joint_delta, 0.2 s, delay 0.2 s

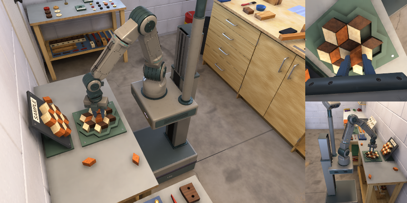R joints -48 16 -34 123 13 44 -55, 433 122 77, 0 0 -100, -87 50 0, 30. Torso joints 480. Base. Camera 531 964 993, -31 -64 -71, -91 42 2

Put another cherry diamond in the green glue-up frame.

R516524515513523466479492 B500500500
